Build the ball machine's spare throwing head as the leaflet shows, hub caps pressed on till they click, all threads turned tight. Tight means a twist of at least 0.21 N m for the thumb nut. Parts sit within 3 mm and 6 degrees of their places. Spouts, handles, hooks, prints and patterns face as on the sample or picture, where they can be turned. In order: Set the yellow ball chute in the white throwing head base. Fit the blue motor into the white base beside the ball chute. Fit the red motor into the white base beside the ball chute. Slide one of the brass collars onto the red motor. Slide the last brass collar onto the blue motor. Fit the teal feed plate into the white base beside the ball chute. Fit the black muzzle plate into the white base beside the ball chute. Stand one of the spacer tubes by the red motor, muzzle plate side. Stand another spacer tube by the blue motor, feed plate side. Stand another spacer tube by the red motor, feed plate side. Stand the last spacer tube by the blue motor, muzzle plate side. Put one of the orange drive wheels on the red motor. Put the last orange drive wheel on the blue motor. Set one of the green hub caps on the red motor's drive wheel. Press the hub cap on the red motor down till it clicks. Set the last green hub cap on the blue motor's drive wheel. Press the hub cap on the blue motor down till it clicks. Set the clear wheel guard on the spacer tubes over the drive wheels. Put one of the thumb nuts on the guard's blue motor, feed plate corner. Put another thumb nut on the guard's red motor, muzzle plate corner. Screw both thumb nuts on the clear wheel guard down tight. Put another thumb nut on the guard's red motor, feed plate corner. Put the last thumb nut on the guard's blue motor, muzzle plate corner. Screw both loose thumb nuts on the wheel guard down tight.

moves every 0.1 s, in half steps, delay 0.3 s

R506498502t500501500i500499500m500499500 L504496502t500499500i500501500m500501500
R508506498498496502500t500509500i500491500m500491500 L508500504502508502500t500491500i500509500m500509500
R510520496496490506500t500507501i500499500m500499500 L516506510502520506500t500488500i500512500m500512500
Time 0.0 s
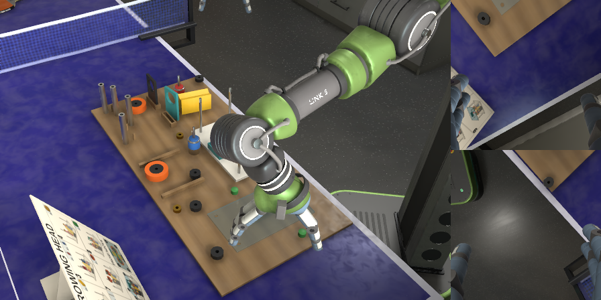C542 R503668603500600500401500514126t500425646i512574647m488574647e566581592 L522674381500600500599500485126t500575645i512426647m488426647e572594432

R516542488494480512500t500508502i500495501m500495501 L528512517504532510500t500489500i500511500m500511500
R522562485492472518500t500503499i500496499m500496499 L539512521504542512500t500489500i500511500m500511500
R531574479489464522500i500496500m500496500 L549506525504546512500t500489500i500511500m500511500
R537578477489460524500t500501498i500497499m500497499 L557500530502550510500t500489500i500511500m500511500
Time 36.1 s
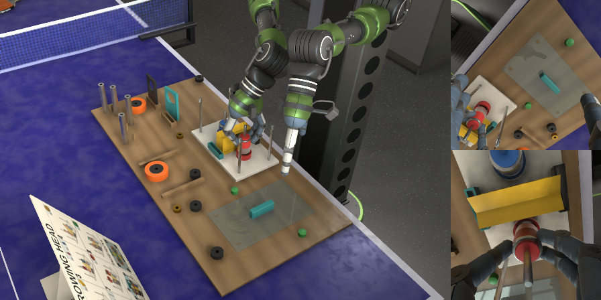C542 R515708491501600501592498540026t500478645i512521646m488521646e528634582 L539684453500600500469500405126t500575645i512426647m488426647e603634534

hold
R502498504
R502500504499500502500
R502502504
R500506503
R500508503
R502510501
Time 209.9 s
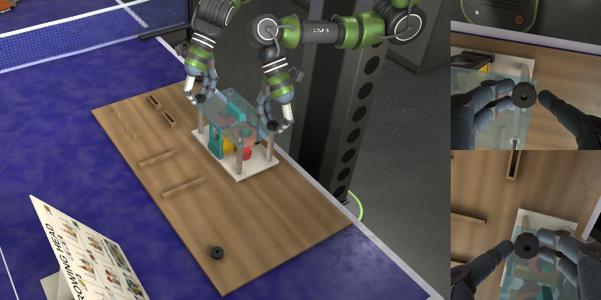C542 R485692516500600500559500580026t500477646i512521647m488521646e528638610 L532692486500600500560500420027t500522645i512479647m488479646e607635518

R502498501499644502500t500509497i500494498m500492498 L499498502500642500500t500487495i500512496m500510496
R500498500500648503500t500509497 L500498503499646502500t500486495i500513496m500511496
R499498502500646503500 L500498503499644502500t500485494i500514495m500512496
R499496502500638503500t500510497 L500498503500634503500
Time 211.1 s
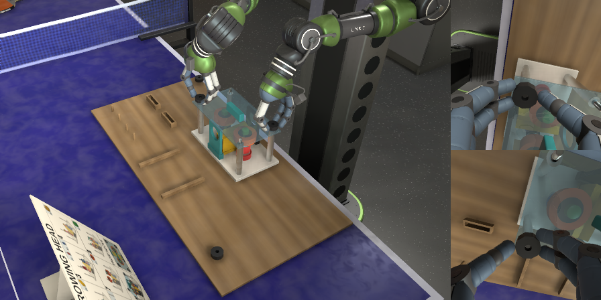C542 R485692517499600500579500439026t500478645i512520647m488522647e522636590 L532692487501600500421501439026t500523645i512479646m488480646e625627530

Ri500501499 Lt500501500
R500500503501494498500 L502500504500494500500t500502501m500498501
R502500501501466498500t500499500i500502500m500501499 L503500503500466500500
R502500501500432500500t500499501m500501500 L503500503500434500500i500499501
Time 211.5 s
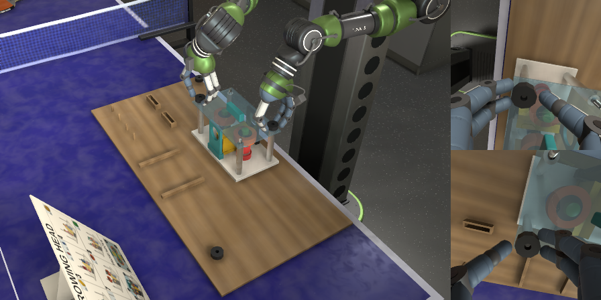C542 R485692516500600499578500437031t500475645i512522646m488524647e522636589 L532692486500600500420500440031t500524645i512477646m488477646e625627531

R502500501500400500500i500502501 L500498500500402500500
R503500503500376500500m500501500 L500498500497378500500i500499500
R502498501500362500500t500499500 L498496499497364500500
R502498501499354502500 L498496499497356500500
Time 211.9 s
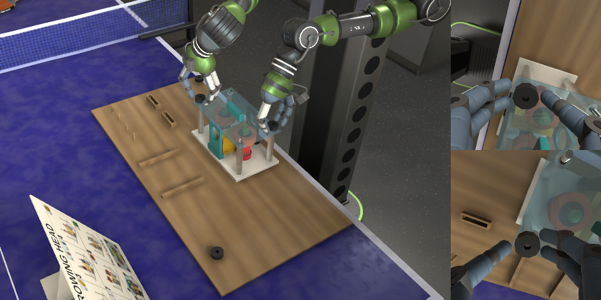C542 R485692516500600500586500449033t500474645i512524646m488524646e522636591 L532692487500600501428501430034t500526645i512475646m488475647e625627529

R499498502499354502500 L498496499497354500500
R500498500497354503500 L500498500498354499500
R498498499496370502500t500505500i500494500m500495500 L502498501498370499500t500495500i500505500m500505500
R498496499495404503500 L503498503498404499500
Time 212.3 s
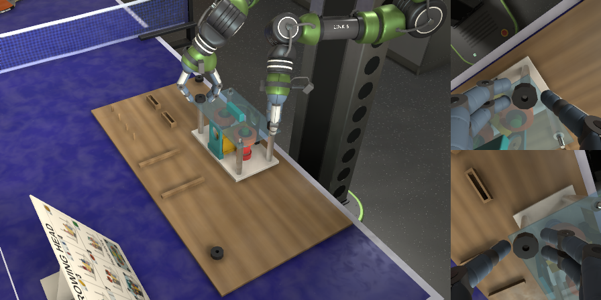C542 R485693516501600501597498526035t500473645i512525647m488525646e525637602 L532692486500600501498501400035t500526645i512475646m488475647e619631521

R497496500496456502500t500505500 L503498503500458497500t500495500m500505500
R500498503499524502500t500506498i500495498m500496499 L502498501501526498500m500502500
R502500504500582500500t500513495i500490496m500491497 L502500501501582498500t500491497i500506498m500507498
R502500504500620500500t500516494i500487496m500487496 L500500500500620500500t500485494i500511496m500511496
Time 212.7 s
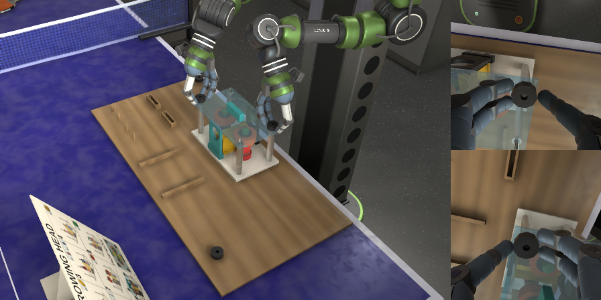C542 R485692516501600501564499577028t500477645i512521647m488522646e528638610 L532692486499600500556500417028t500523645i512478646m488478647e608635518

R500498503499636502500i500490497m500489497 L499498502500636500500
R500496503500644503500 L500498503499644502500t500488496i500510497
R500496503500644503500t500513495i500492497m500492497 L500498503499644502500t500489496
R500496503500638503500t500512496i500493498 L500498503499640502500
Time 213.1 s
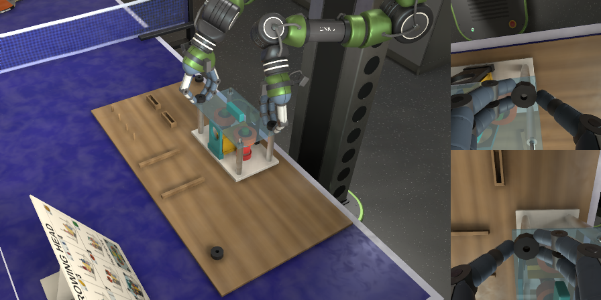C542 R485693516501600500586499551021t500480645i512517646m488518646e527638608 L532692486500600501524501403022t500519644i512480646m488481646e611634519

R500496503500628503500t500510497i500494498m500493498 L502498504499630502500t500491497i500507498m500508498
R500496503502602501500t500504499i500497499m500497499 L502496501497602503500t500496499i500503499m500503499
R500496503502568501500t500499500i500500499m500500501 L502496501498566506500t500500499i500499500m500499500
R499498502502510501500t500498500i500501500m500501500 L502498501499510504500t500501500i500498500m500498500
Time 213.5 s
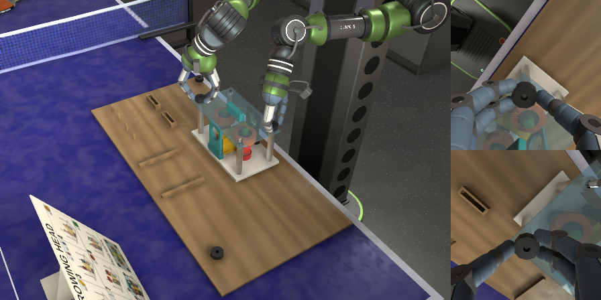C542 R485693517501600499598499478021t500480644i512518646m488519646e524637598 L532692487502600501450502413022t500519645i512481646m488481646e622629523

R500498500502456501500t500497500i500502500m500502500 L502498501499456502500t500502500i500497500m500497500
R500498500500410500500t500497500i500502500m500503499 L502498501500412500500t500503500i500496500m500497500
R500498500500382500500t500498500i500502500 L501498498499382502500i500498500m500497500
R500500503500368500500i500503500 L501498498499366502500
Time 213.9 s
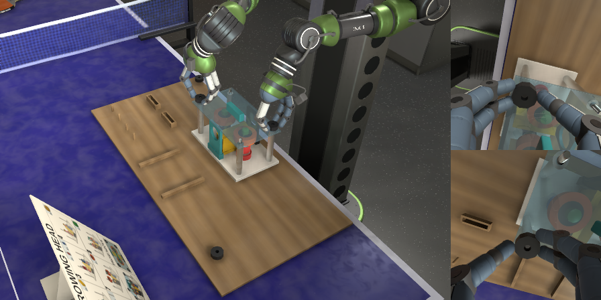C542 R485692517500600500586500448025t500478645i512520646m488521647e522636591 L532692487500600500426501433026t500522645i512479646m488480646e625627530

R502500501499360502500t500498500i500503500m500502500 L498496499496358502500
R502498501499358502500i500503500 L500496500497354500500t500501500i500499500m500499500
R500498500499356502500t500498501 L500496500498354499500t500502500m500498500
R498496499497370503500t500503501i500496501m500497501 L502498501498368499500t500497501i500503501m500504501
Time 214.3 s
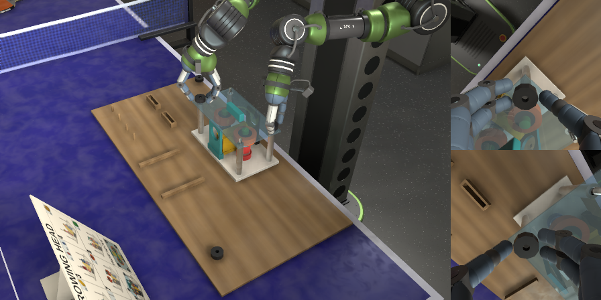C542 R485692516501600501600499507030t500476645i512523646m488524646e525637599 L533692487500600501477501403031t500524645i512476646m488477646e622630522

R498496499496404502500 L500498503500402497500
R498496499496456502500t500505500i500495500m500496500 L500498503500454497500i500504500m500505500
R500498503499524502500t500503499 L502498501500524497500t500495499i500505499m500505499
R502500504500580500500t500501500m500499500 L502500501500582500500t500498500i500501500m500502500
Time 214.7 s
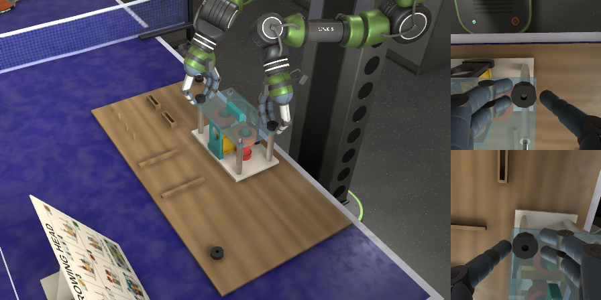C542 R485693516501600501569498573031t500475646i512523647m488523647e527638608 L532692486499600500550501413030t500524645i512477646m488477647e610634519

R502500504500618500500t500503499i500497499m500498499 L502500501500620500500t500495498i500504499m500504499
R500498503499636502500t500508497i500494498m500495498 L502500501500638500500t500492497i500507498m500507498
R499498502500642503500t500513495i500491497m500491497 L502500501500644500500i500506498m500506498
R499498502500644503500t500514495i500491497m500492498 L500498503499644502500t500494498
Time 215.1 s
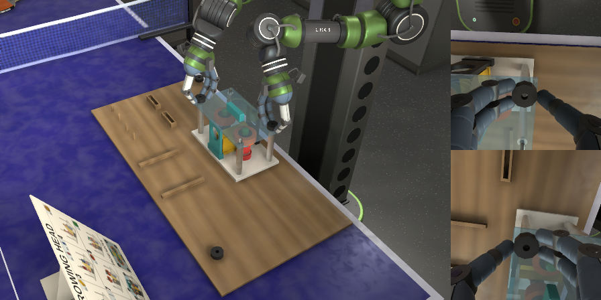C542 R485692516501600501576499565025t500478646i512520647m488521646e527638609 L532692486500600500541500409024t500521646i512479647m488481647e609634518

R500498503500638503500i500491497m500492498 L500498503499638502500
R500496503500628503500t500511496i500492497m500493498 L500498503497630503500t500495499i500504499m500505499
R500496503502600501500t500504499i500497499m500497499 L502498501497602503500t500498500i500501500m500502500
R500496503502566501500t500499500i500501500m500501500 L500496500497568503500t500500499i500499500m500499500
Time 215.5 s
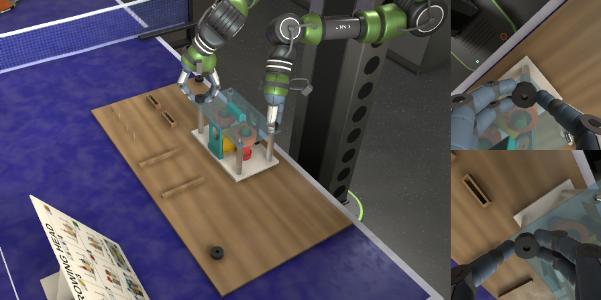C542 R485693516501600500600499496021t500480644i512518646m488518645e525637601 L532692487501600501467502406022t500520645i512481646m488482646e620631521

R500498503502510501500t500498500i500502500m500502500 L502498501497510503500t500501500i500498500m500497500
R500498503502456501500t500497500i500503500m500503500 L502498501500456503500t500502500i500497500m500496500
R502498501500412500500t500497500 L503498500500412503500t500504500i500496500m500496500
R502498501500382500500t500498500 L501498498499382502500m500497500
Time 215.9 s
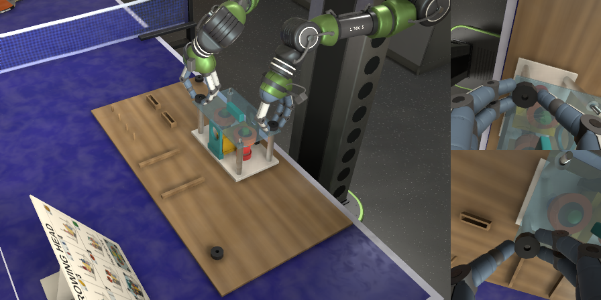C542 R485692517500600499584500447024t500479645i512519646m488520646e522636591 L532692487501600500424501435024t500521645i512480646m488481647e625627529

R502498501500368500500i500503500m500502500 L501498498497366500500
R500500500499360502500t500498500i500503500 L498496499497358500500m500498500
R499498502499358502500m500502501 L500498500497354500500i500499500m500498500
R500498500499356502500t500498501m500502501 L499498502497354500500t500501500
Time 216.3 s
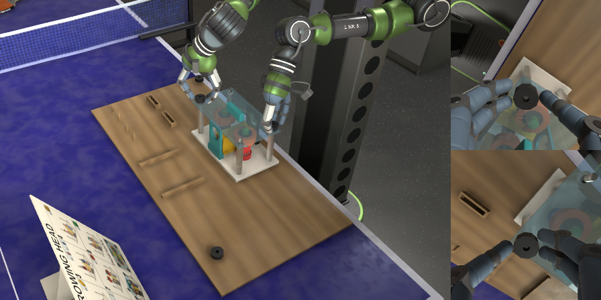C542 R485692516501600500599499488029t500476645i512522646m488522646e524637596 L533692487501600501459501409032t500525645i512476646m488477647e624629524

R498498499496370502500t500503501i500496501m500496501 L500498503498366499500t500496501i500504500m500505500
R498498499496404502500 L500498503498402499500
R497498500496456502500t500505500i500495500m500495500 L502498501500454497500t500496500i500504500m500505500
R500498503499524502500t500507498i500495498m500495498 L500498500501524498500t500495498i500504499m500505499
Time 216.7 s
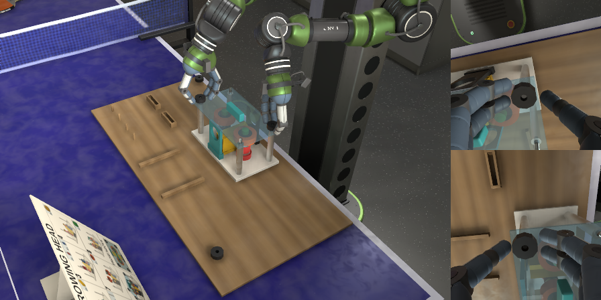C542 R486693516501600502580498560033t500474645i512524646m488525647e527638607 L532692486499600500535500406034t500526645i512475646m488475647e613633519

R502498504500580500500t500502499i500498499m500498499 L502498501501582498500t500499500i500499500m500501500
R500498503500618500500t500504499i500497499m500496499 L502498501500620500500t500495499i500503499m500504499
R500498503500636503500t500508498i500495499m500494499 L502498501500638500500t500491497i500507498m500507498
R499498502500644503500t500513496i500492498m500492498 L502498501499644502500t500487495i500510497m500510496
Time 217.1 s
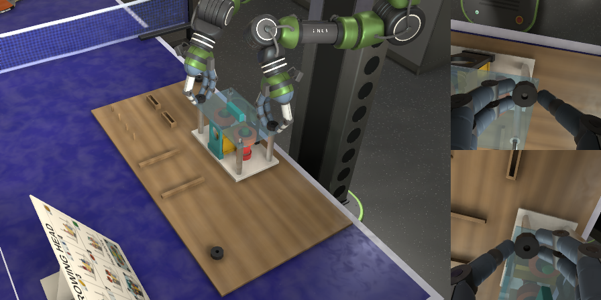C542 R485693516501600500566499575024t500479645i512519646m488520646e528638610 L532692486500600500554500416024t500521645i512479646m488481647e607635518

R500498503500644503500t500513495m500492497 L500498503499644502500t500490496i500508498m500508497
R500496503500638503500t500511496i500494498 L500498503499638502500t500491497i500507498
R500496503500628503500t500507498i500495499m500494499 L500498503499628502500t500492498i500505499m500507498
R500496503500600503500t500503499i500498499m500497499 L500496503497600503500t500496499i500502499m500503499
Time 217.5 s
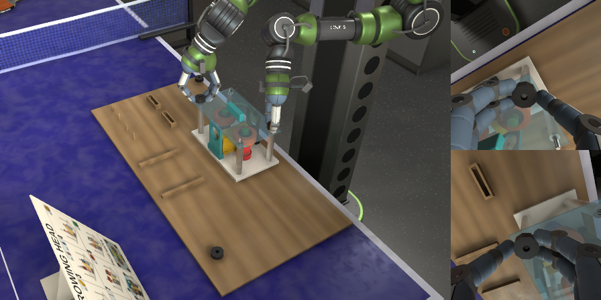C542 R485693516501600500599499515022t500479645i512517646m488519646e526638604 L532692486501600501485501401021t500519645i512481646m488482646e617632520

R500496503502568501500t500499500i500500499m500501500 L500496500497568503500t500500499i500499500m500499500
R500498503502538501500t500498500i500501500m500501500 L500496500499538504500t500501500i500498500m500498500
Rt500497500i500502500m500502500 Lt500502500i500497500m500497500
Rt500496500i500503500m500503500 L502498501t500503500i500496500m500496500
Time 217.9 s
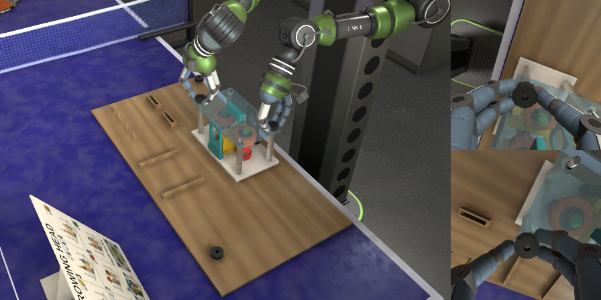C542 R485693517500600499587500451023t500479645i512519646m488520647e523636593 L532692487501600500428501430023t500520645i512480646m488481646e624628527

Rt500497500i500503500 Li500498500
Ri500503500
Ri500503500m500502500 Lt500502500i500499500m500498500
R502498501500496500500 L500500503500498500500
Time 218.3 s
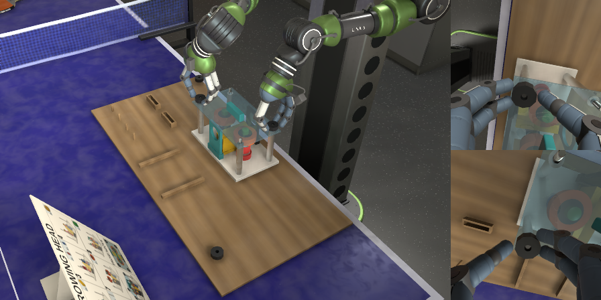C542 R485692517500600500581500442030t500475645i512521646m488523647e522636590 L532692487500600500421500439029t500523645i512477646m488478646e625627531

R502498501500472500500t500499500i500502500 L502500504500472500500
R500498500500438500500 L502500501500438500500t500501500i500499500m500499500
R500500500500406500500 L502500501500404500500
R500500500500382500500 L500498500497380500500
R502500501500368500500 L500498500497366500500
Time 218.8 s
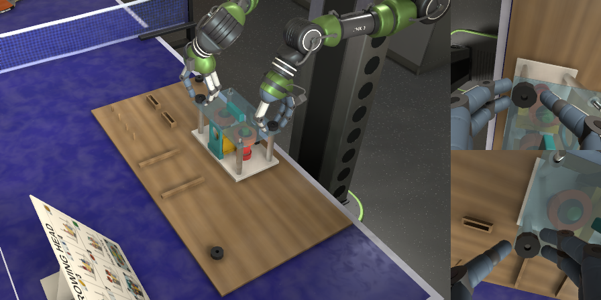C542 R485692517500600500583500444033t500474645i512524646m488525647e522636590 L532692487500600500422500437033t500525645i512476646m488475646e625627530

R502498501499360502500 L498496499497358500500
R499498502497356500500 L500496500497354500500
R499498502497356500500 L500498500498354499500
R498496499496370502500t500504500i500496500m500494499 L502498501498366499500t500496500i500504500m500505500
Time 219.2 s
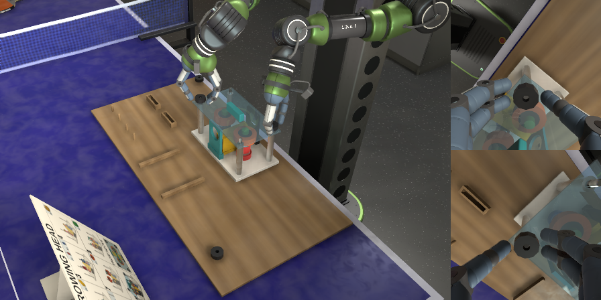C542 R485693516501600501600499497035t500474645i512525646m488525647e524637599 L533693487500600501468501405034t500526645i512475646m488475646e622630522

R498496499495404503500 L502498501500402497500
R498496499496456505500t500504501i500496501m500495500 L502498501500456497500i500504500m500505500
R500498503499526502500t500501500i500499500m500499500 L502498501500528497500t500499500i500501500m500501500
R500500503500584500500t500510497i500493498m500493498 L502500501500586500500t500490497i500507498m500508498
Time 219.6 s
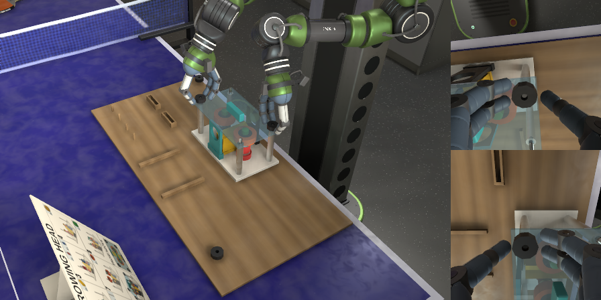C542 R485693516501600501574498567033t500474645i512524646m488524647e527638608 L532692486499600500543501410033t500525645i512476646m488476646e610634519

R500500503500622500500t500512495i500491497m500490497 L502500501500622500500t500481493i500515495m500515495
R500498503499638502500t500507497i500495498m500494498 L502498501500638500500t500478490i500518493m500518493
R500498503500642503500t500509497i500495499m500493498 L500498503500644500500t500481492i500516494m500515494
R500496503500642503500t500511497i500494499m500492498 L500498503499644502500t500482493i500516495m500514495
